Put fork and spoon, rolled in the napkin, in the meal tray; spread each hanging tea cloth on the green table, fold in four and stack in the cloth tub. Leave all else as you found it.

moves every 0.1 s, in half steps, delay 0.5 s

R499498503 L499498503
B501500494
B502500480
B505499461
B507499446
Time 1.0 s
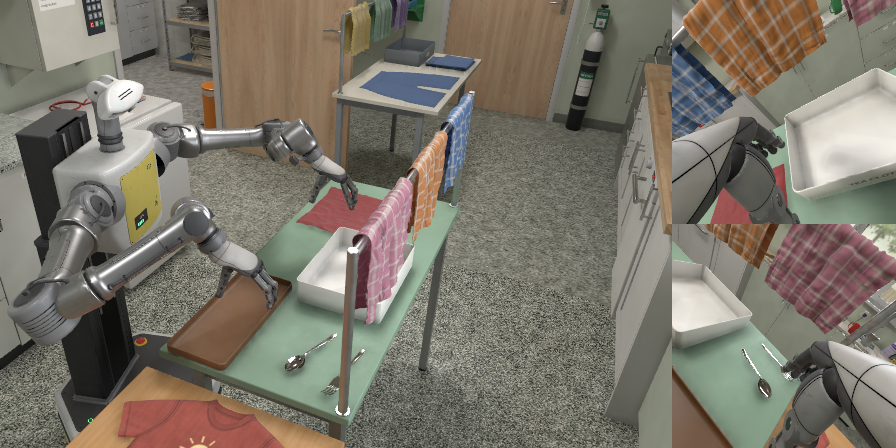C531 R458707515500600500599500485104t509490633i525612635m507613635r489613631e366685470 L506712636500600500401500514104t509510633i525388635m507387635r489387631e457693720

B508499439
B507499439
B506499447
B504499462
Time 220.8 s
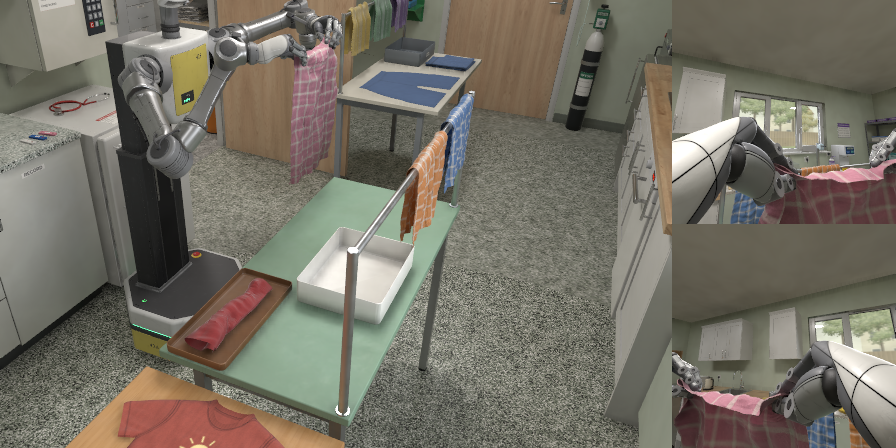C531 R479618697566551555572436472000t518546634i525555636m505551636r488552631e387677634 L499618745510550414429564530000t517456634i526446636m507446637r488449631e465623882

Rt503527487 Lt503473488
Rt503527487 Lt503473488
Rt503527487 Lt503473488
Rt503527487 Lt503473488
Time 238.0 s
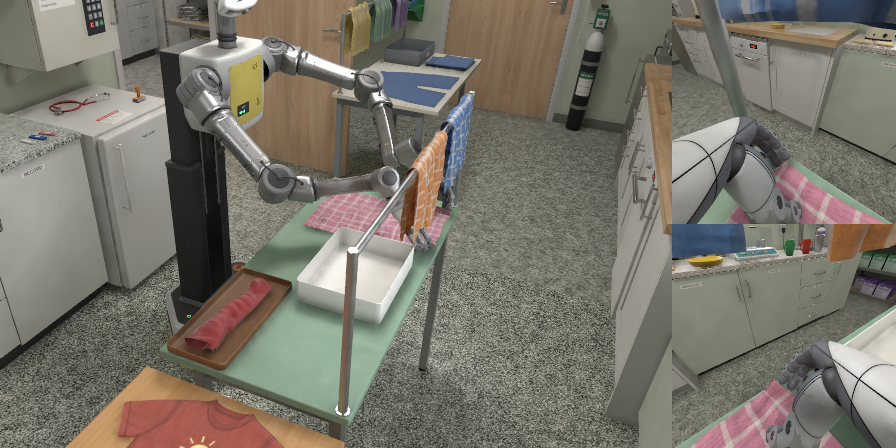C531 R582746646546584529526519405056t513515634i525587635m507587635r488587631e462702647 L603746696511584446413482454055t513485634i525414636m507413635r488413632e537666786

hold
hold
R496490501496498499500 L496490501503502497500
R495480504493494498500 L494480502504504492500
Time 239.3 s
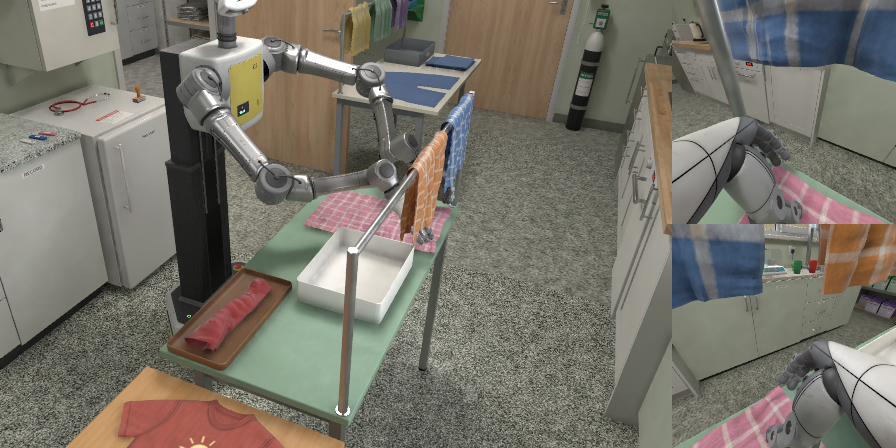C531 R580739646545587522536505407056t513515634i525587635m507587635r488588631e459700641 L602738698515587452408495461055t513485634i525414636m507413635r488413632e539659789

R447492513482476510500 L452492520519524494500
R450492514484474509500 L454494519517524494500
R452496514485474511500 L453496517518526496500
R452500514487474513500 L451500518518526498500
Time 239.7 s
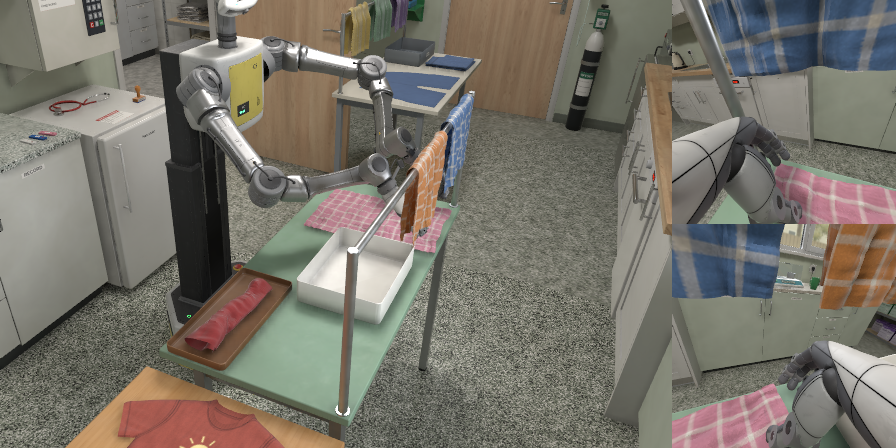C531 R572736648537591517552496414056t513515634i525587635m507587635r488588631e454698633 L595736701512592462402504478055t513485634i525414636m507413635r488413632e540653793

R450502514488474514500 L451500518520526502500e501472504
R448504515490474516500 L451504518518524503500e503472501
R448504515490474516500 L449506519518526503500
R447508517488474516500 L447510517520526502500
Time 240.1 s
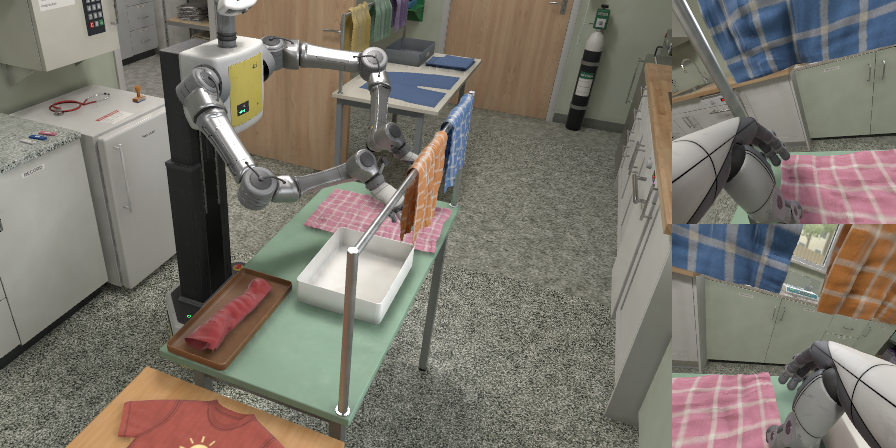C531 R561734650528595511566489426056t513515634i525587635m507587635r488588631e447697627 L585734705511595472401511496055t513485634i525414636m507413635r488413632e541648797

R447512519488476514500e485482480 L447512517520526504500
R451512518492478513500 L451512516518522503500
R459510516494480513500 L457510516513520502500
R466508513495484510500 L466510513511514503500
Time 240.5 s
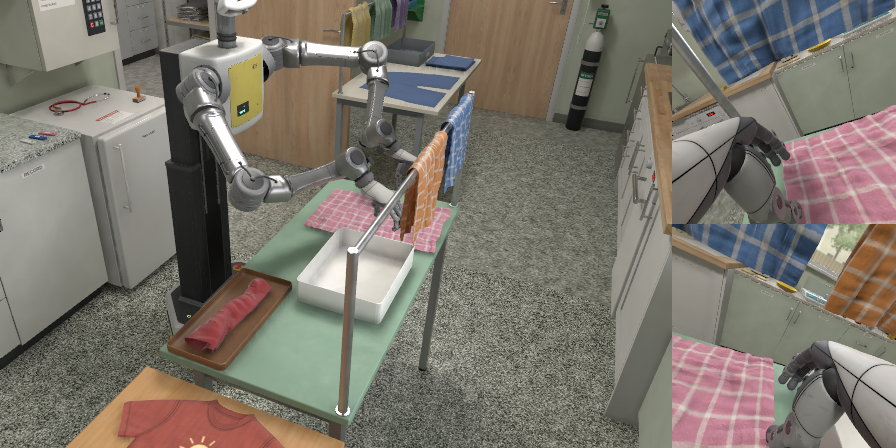C531 R551735652517598507579491440056t513515634i525587635m507587635r488588631e442694621 L575735709507598483402510516055t513485634i525414636m507413635r488413632e541642799

R477506507496490506500 L476506510507510502500e499492492
R487502504 L487502504
hold
hold
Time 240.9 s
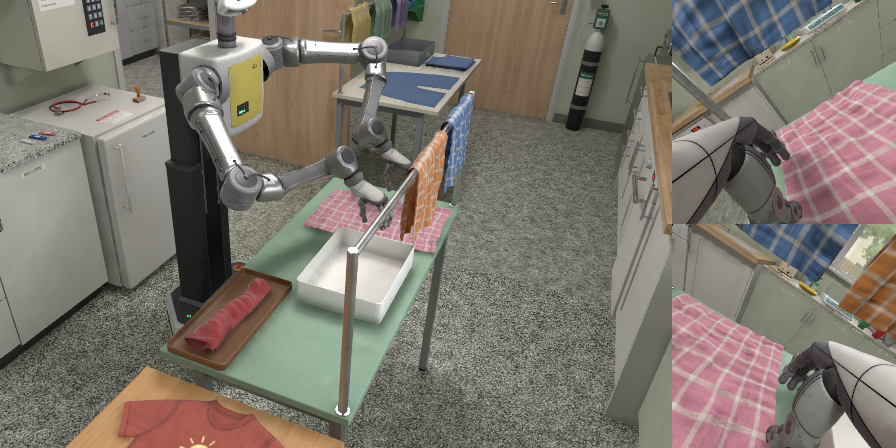C531 R540738656507600501589495455056t513515634i525587635m507587635r488588631e439691617 L565738713504600495406505533055t513485634i525414636m507413635r488413632e541640799

hold
hold
hold
R501498502
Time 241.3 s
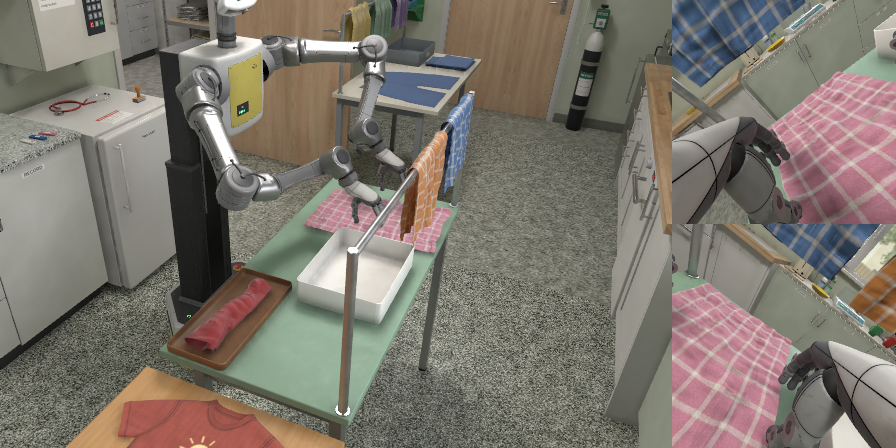C531 R536739657503600499592497461056t513515634i525587635m507587635r488588631e437691616 L561739714503600499408503539055t513485634i525414636m507413635r488413632e541638799

hold
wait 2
R502502499 L499504503
R504508501500498500500 L501510502
R508518499 L503518503500498500500
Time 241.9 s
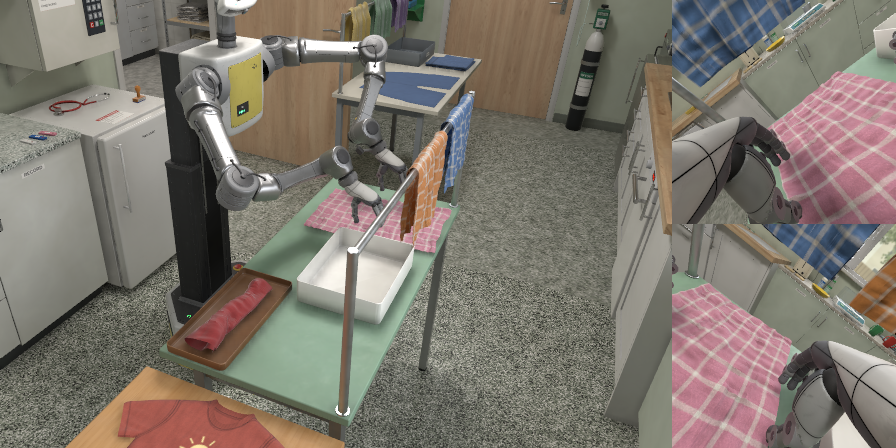C531 R537739657503600499592497460056t513515634i525587635m507587635r488588631e438691616 L561739714503600499408503539055t513485634i525414636m507413635r488413632e541638799

R510526499500496500500 L503524503500496500500
R510534499498496501500 L504534505500496500500
R508538499500496500500 L503538503500496500500
R504538501500498500500 L501536504e499528485
R500532500 L499532503e499526490
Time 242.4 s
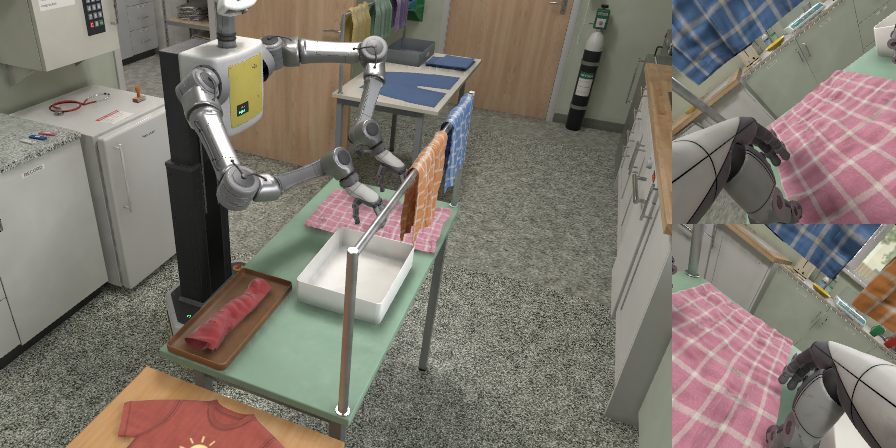C531 R538741657503600499592497461056t513515634i525587635m507587635r488588631e438692617 L561741715503600499408503539055t513485634i525414636m507413635r488413632e541640798

R498522501 L498524501e499520490
R498516501 L498516501e499518496
L498506501
hold
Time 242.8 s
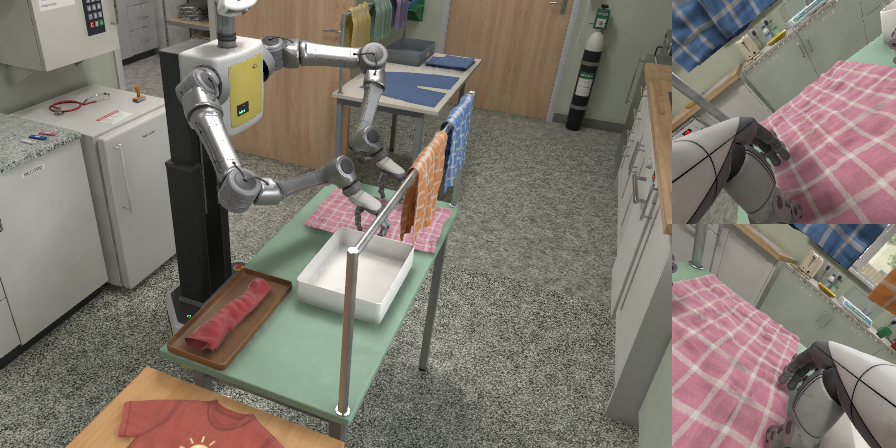C531 R540749656502600499593498463056t513515634i525587635m507587635r488588631e438695619 L562749715502600499407503536055t513485634i525414636m507413635r488413632e541646797

hold
Rt500502500i500498500m500499500r500498500 Lt500499500i500502500m500501500r500502500
Rt501505500i500495500m500495500r500495500 Lt501495500i500505500m500505500r500505500
Li500505500r500505500
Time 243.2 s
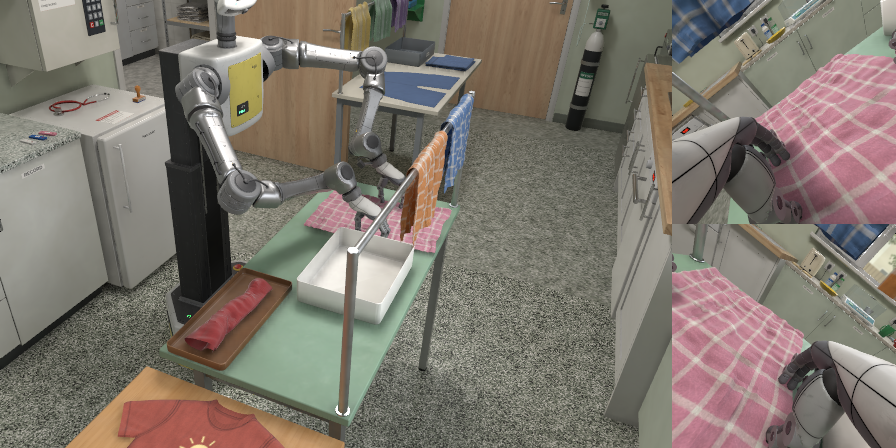C531 R540752656502600499593498464056t513515634i525587635m507587635r488588631e438696620 L562752715502600499407503536055t513485634i525414636m507413635r488413632e541649796

Ri500495500m500495500r500495500 Li500505500m500504500r500505500
Ri500495500m500495500r500495500 Li500506500m500504500r500506500
Rt501504500m500495500r500495500 Lt501496500i500506500m500504500r500506500
Ri500496500m500495500r500495500 Lt501495500i500506500m500504500r500506500
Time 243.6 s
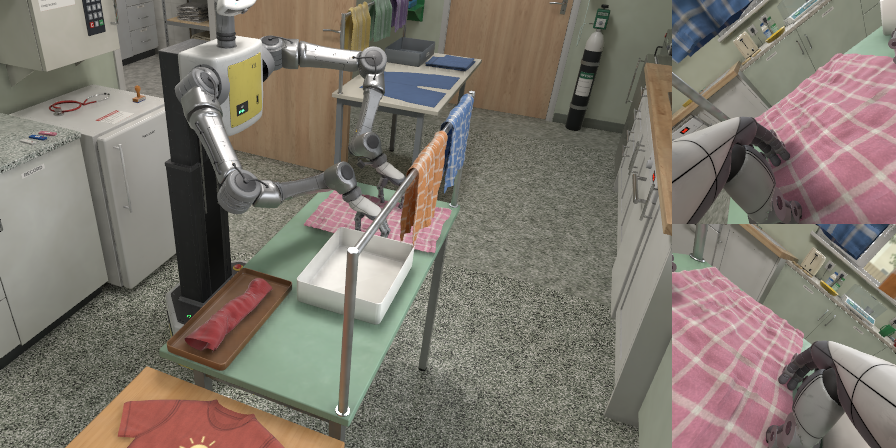C531 R540752656502600499593498464054t513515633i525585635m506586635r488586631e438696620 L562752715502600499407502536054t513485634i525415636m507414635r488415632e541649796

Rt501505500i500496500m500495500r500495500 Li500506500m500504500r500506500
Ri500496500m500495500r500495500 Lt501495500i500506499m500504500r500506500
Ri500496500m500495500r500495500 Lt501495500i500506499m500504500r500506500
Rt501504500i500496500m500495500r500495500 Lt501495500i500505500m500504500r500506500
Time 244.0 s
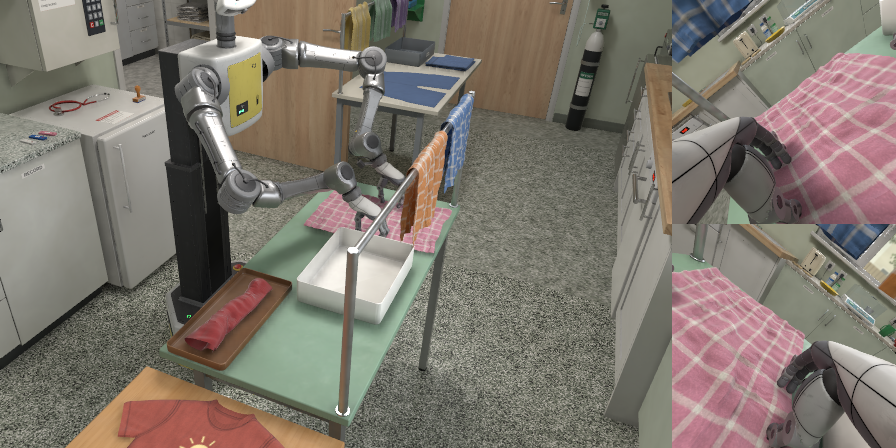C531 R540752656502600499593498464046t513517633i525579635m506579635r488579631e438696620 L562752715502600499407502536045t513483634i525423636m507420635r488422632e541649796

Ri500496500m500495500r500495500 Lt501494500m500504500r500506500
Rt501504501i500496500m500495500r500495500 Lt501494500i500503500m500504500r500506500
Rt501505501i500496500m500495500r500495500 Lt501494500i500505500m500504500r500506500
Ri500496500m500495500r500495500 Lt501494500i500505500m500504500r500506500
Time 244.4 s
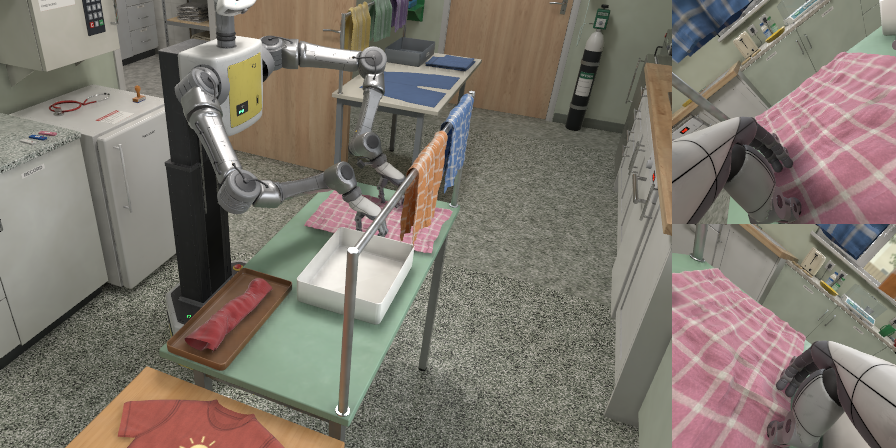C531 R540752656502600499593498464038t514520633i525574635m506573635r488573631e438696620 L562752715502600499407502536038t513481634i525430635m506425635r488430632e541649796

Rt501507500i500496500m500495500r500495500 L501506502t501494500i500504500m500504500r500506500
Rt501507500i500496500m500495500r500495500 Lt501494500i500505500m500504500r500506500
Rt501508500i500496500m500495500r500495500 Lt501494500i500505500m500504500r500506499
Rt501507500i500495500m500495500r500495500 Lt501493500i500505500m500504500r500506499
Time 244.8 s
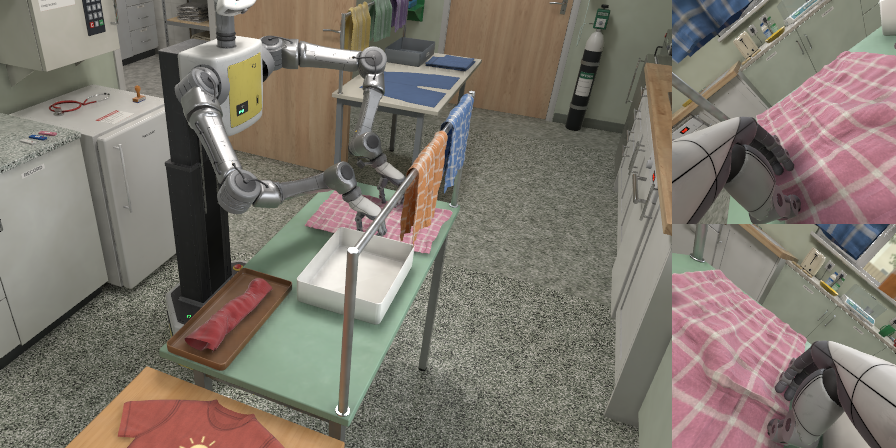C531 R540752656502600499593498464030t514522634i525569635m506568635r488567631e438696620 L562752715502600499407502536029t514478634i525434635m506430635r488437632e541649796

Rt501507500i500495500m500495500r500495500 Lt501493500i500506500m500504500
Rt501507500i500495500m500495500r500495500 Lt501493500i500505500m500504500r500503500
Rt501507500i500495500m500495500r500495500 Lt501493500i500506499m500504500
Rt501507500i500495500m500495500r500495500 Lt501493500m500504500
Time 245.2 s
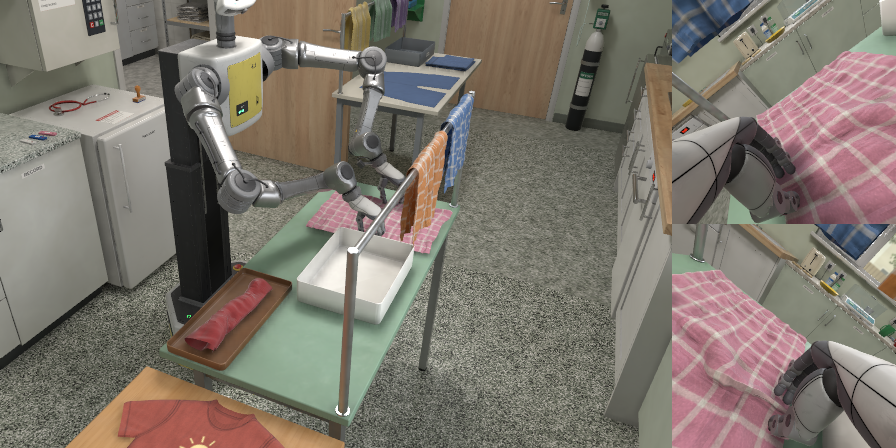C531 R540752656502600499593498464019t515527635i525564635m506561635r488561631e438696620 L562752715502600499407502536020t515474634i525440636m506435635r488444632e541649796

Rt501507500i500495500m500495500 Lt501493500m500505500
Rt501508499i500494499 Lt501493500m500505500
R498508501t501509498i499496499m500497499 Lt501493500m500505500
Rt502520493i498490496m499493496 Lt500498500m500505500
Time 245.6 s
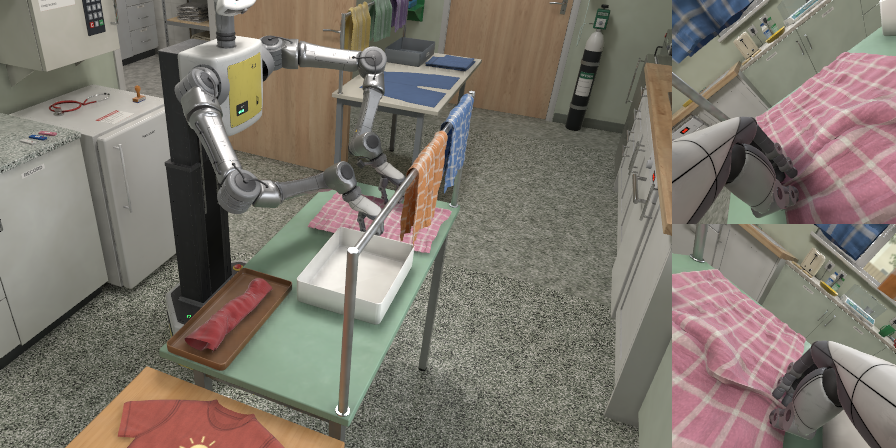C531 R540752656502600499593498464007t516534635i525559636m506556636r488555632e438696620 L562752715502600499407502536008t516467634i525446636m506440635r488449631e541649796

Rt504530488i496485493m499490494 Lt501491498i498504499m500502499
Rt504533486i496483492m499489494 Lt502480493i497509496m499506497
Rt504533486i496484493 Lt504469488i495514493m499508495
Rt504532486 Lt504467486i495516492m499509495
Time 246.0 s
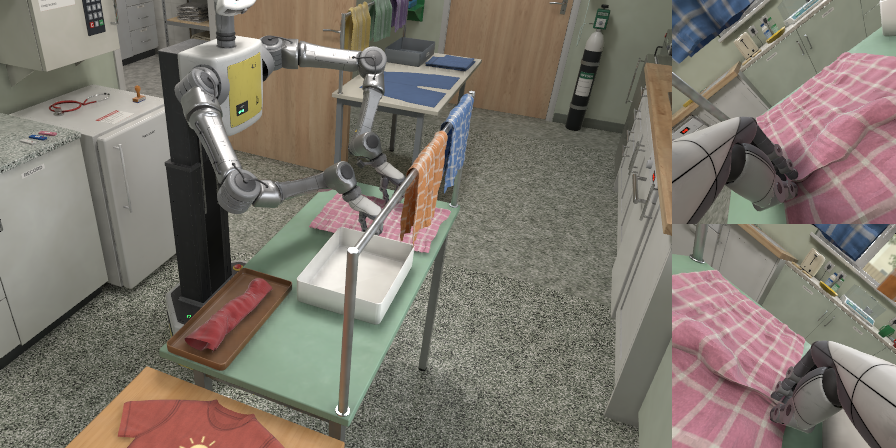C531 R540752656502600499593497464001t516537636i525555636m507553637r488551632e438696620 L562752715502600499407502536001t516463635i526448635m507444636r488449631e541649796

Rt504532486 Lt504469487
Rt504532486 Lt504470487i493515493
Rt504533486 Lt504470487
Rt504533486 Lt503471487
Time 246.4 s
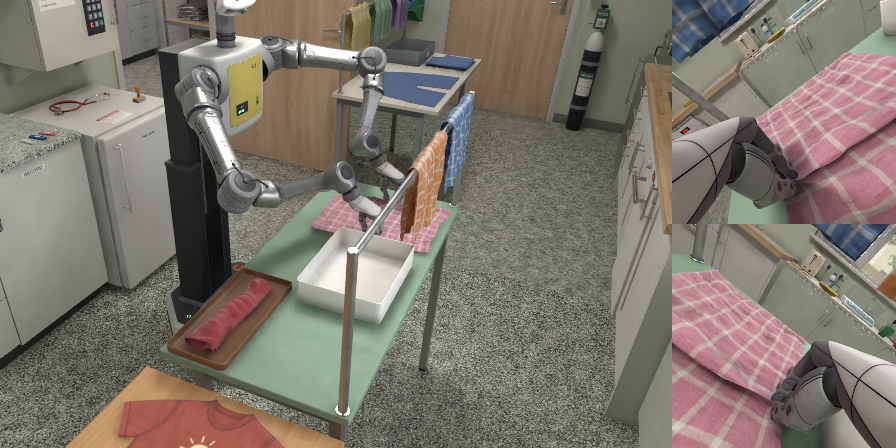C531 R540752656503600499593497464000t516538635i524553635m508554636r488551632e438696620 L562752715502600499407503536000t517461635i526448635m506445636r488449631e541649796

Rt504533486 Lt503470487i496518492
Rt504533486 Lt503470487
Rt504533486 Lt503470487
Rt504533486 Lt504470487
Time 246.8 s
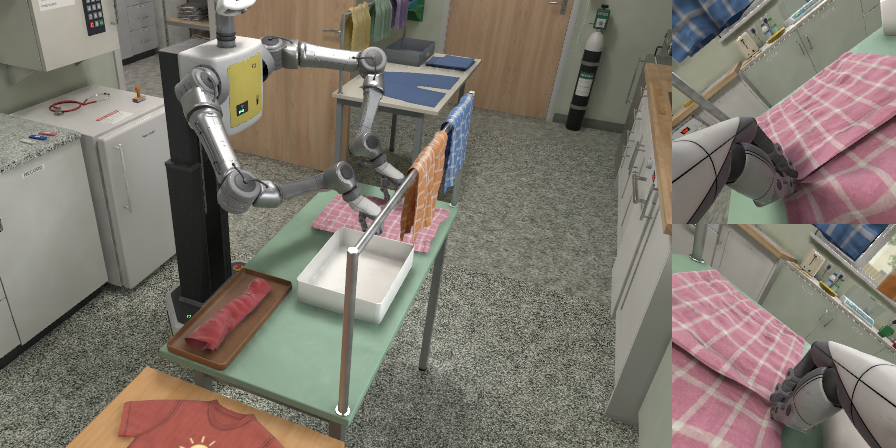C531 R540752656503600499593497463000t516538635i526552635m508554636r488551632e438696620 L562752715502600499407503536000t517459635i524447635m506446635r488449631e541649796

Rt504533486 Lt504470487
Rt504533486 Lt504470487
Rt504533486 Lt504470487
Rt504533486 Lt504470487
Rt504533486 Lt504470487
Rt504533486 Lt504470487
Rt504533486 Lt504470487
Rt504533486 Lt504470487
Rt504533486 Lt504470487
Rt504533486 Lt504470487
Rt504533486 Lt504470487
Rt504533486 Lt504470487
Rt504533486 Lt504470487
Rt504533486 Lt504470487
R499506503t504533486 L499504503t504470487
R499498503t504533486 L499498503t504470487
R497488503t504533486 L498486501t504470487
R497472503t504533486e508482491 L498470501t504470487
R497454503t504533486 L496452501500500500500t504470487
R496440501501498502500t504533486 L494440502501498502500t504470487
R496434501t504533486 L496434501t504470487e499442496
R498430501t504533486 L496432501t504470487e497442497
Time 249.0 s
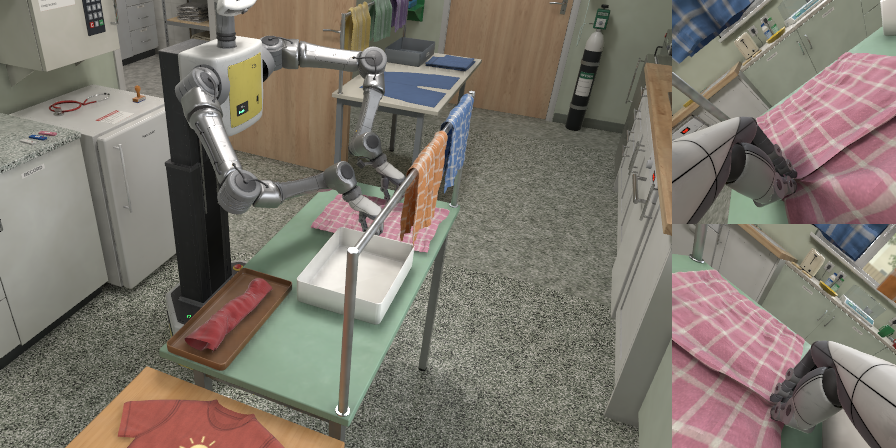C531 R540751656502600499593498463000t516538635i525552635m508555637r488551632e438696620 L562752715502600499407503536000t517459635i524447635m506447635r488449631e541648797

R497430499501498502500t504533486 L494432500503498501500t504470487
R496432501t504533486 L490434501t504470487
R496430501501496502500t504533486 L492430502501498502500t504470487
R494432500t504533486 L489432504501498502500t504470487e492448507
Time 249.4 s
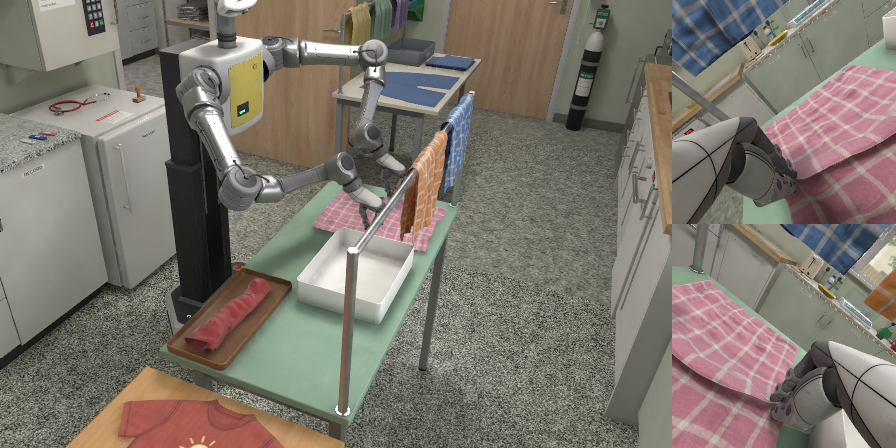C531 R540741657502600499593498464000t516538635i525552635m508555637r488551632e440690617 L562741715502600499407502536000t517459635i524447635m506447635r488449631e541639798

R496432499500496500500t504533486 L488432502501496502500t504470487e490446501
R493434498500494500500t504533486e508456485 L484434501500494500500t504470487e491448497
R492434496501490502500t504533486 L479434500500490500500t504470487
R491436497501488502500t504533486 L472436503502486499500t504470487
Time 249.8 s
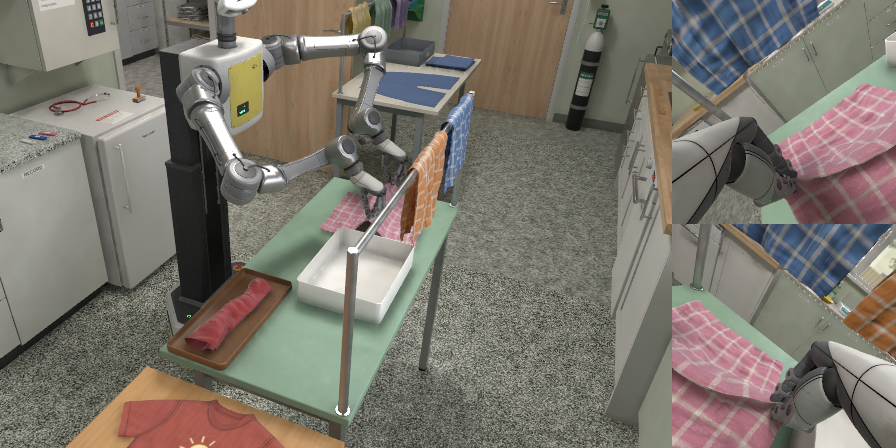C531 R539727656501600500594499466000t516538635i525552635m508555637r488551632e441683614 L561727715501600500406501535000t517459635i524447635m506447635r488449631e540628800

R491440497500486500500t504533486 L465440503503484501500t504470487
R487444494500484500500t504533486 L458444501501484502500t504470487
R487446494500484500500t504533486 L454448500500486500500t504470487
R487452494500484500500t504533486 L449452500502486499500t504470487e484458478
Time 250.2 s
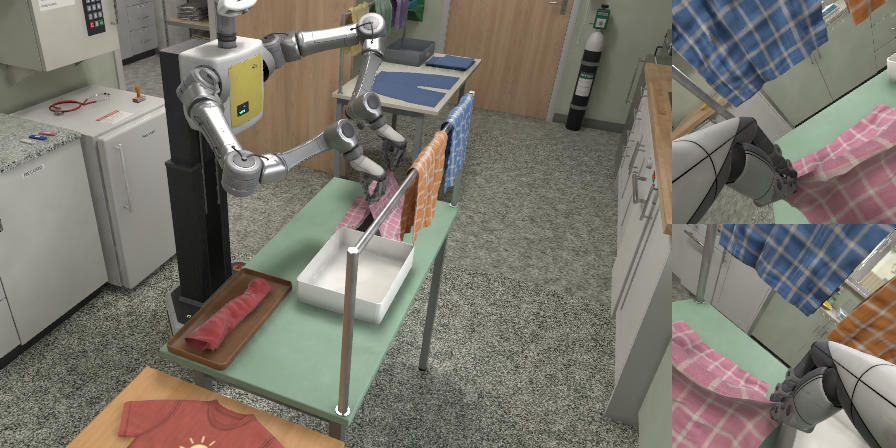C531 R538713656500600500595500470000t516538635i525552635m508555637r488551632e442674611 L558713715500600499405501530000t517459635i524447635m506447635r488449631e538617801

R485456494500486500500t504533486 L448456500502484499500t504470487
R485462492500484500500t504533486 L443462500500484500500t504470487
R483468493500482500500t504533486 L439470499500482500500t503470487
R481480494501480502500t504533486 L435482500501480502500t503470487
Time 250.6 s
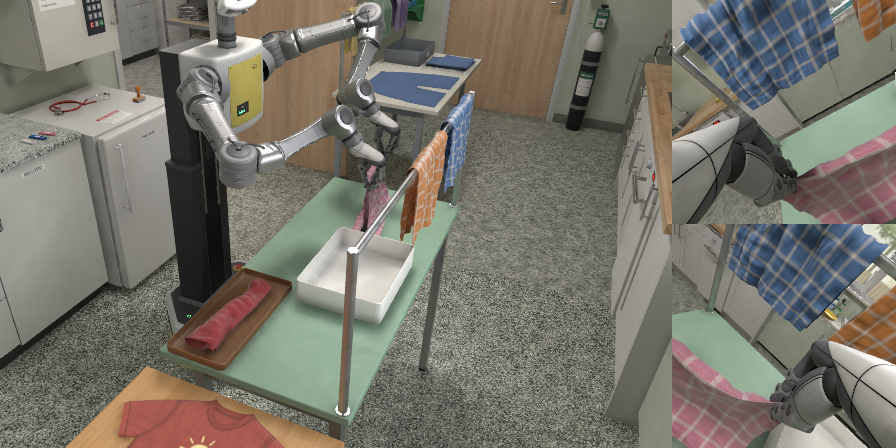C531 R536702654500600500598500480000t516538635i525552635m508555637r488551632e439667607 L550702715500600499402500520000t517459635i524447635m506447635r488449631e535609800

R480488496500478500500t504533486 L432490497503478501500t503470487e486480446
R480494498500478500500t504533486 L432494497503478501500t503470487e485480440
R479494499500478500500t504533486 L431494495500478500500t503470487e481484437
R477494499500478500500t504533486 L431496495500478500500t503471487
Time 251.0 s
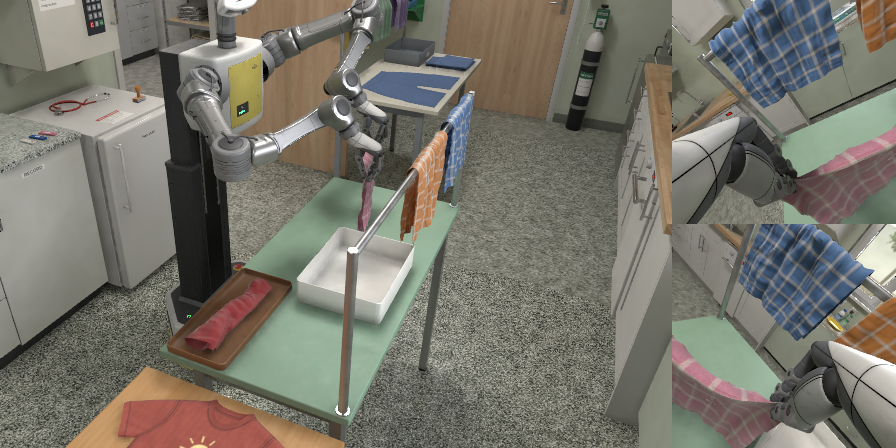C531 R533694653501600500600499492000t516538635i525552635m508555637r488551632e436661604 L539694715501600499400501508000t517459635i524447635m506447635r488449631e532601795

R475496502500478500500t504533486 L431498495500478500500t503471487
R476496504500480500500t504533486 L431498495501480502500t503471487
R476496504500480500500t504533486 L431498495501480502500t503471487
R477496506501480502500t504533486 L433498494501480502500t503471487
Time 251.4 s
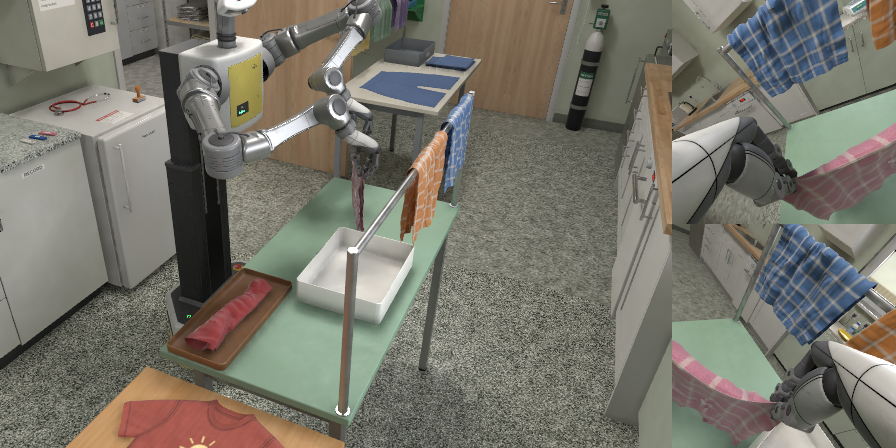C531 R530692652500600500600500508000t516538635i525552635m508555637r488551632e431658602 L525692714500600500400500493000t517459635i524447635m506447635r488449631e529597784

R477496506501482502500t504533486 L435498494502480499500t503471487
R478498505500484500500t504533486 L441498494502484499500t503471487e464482442
R480498504502486499500t504533486 L448498494501488502500t503471487e407418435
R485498505500490500500t504533486 L455502498501492504500t503471487e344368427
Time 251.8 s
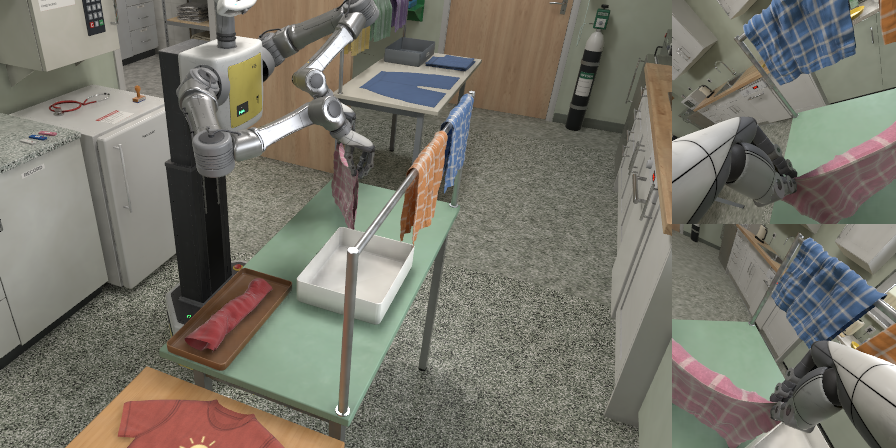C531 R525692651501600499597500522000t516538635i525552635m508555637r488551632e425656600 L511692713500600499403500478000t517459635i524447635m506447635r488449631e524595772

R487496504500492500500t504533486 L468496500500492500500t503471487e304364427
Rt504533486 L485492501t503471487e357418456
R497498505t504533486 L499492503t503471487e436468485
Rt504533486 Lt503471487
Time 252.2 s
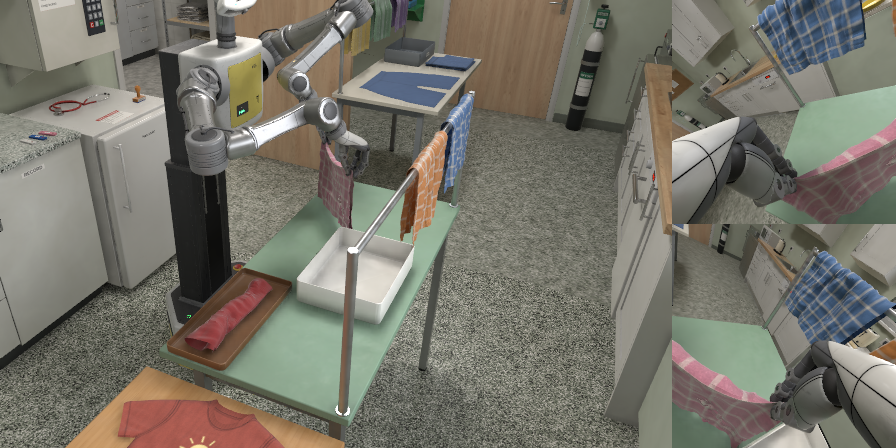C531 R521692652500600500594500534000t516538635i525552635m508555637r488551632e421655599 L499692711500600500406500467000t517459635i524447635m506447635r488449631e514588759

Rt504533486 Lt503471487
Rt504533486 Lt503471487
Rt504533486 Lt503471487
R492496501t504533486 Lt503471487
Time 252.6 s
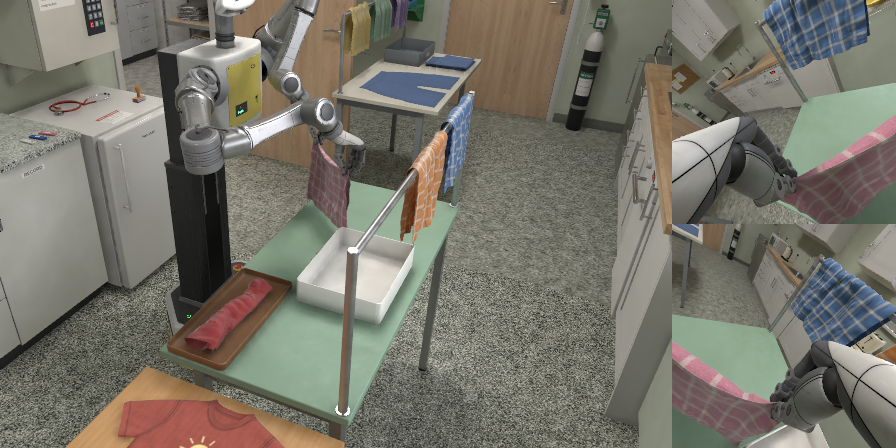C531 R518692652501600500593499537000t516538635i525552635m508555637r488551632e420654598 L495692710501600500407501463000t517459635i524447635m506447635r488449631e485569749

R492496501t504533486 L494498502t503471487
Rt504533486 L497498503t503471487
Rt504533486 Lt503471487
Rt504533486 Lt503471487
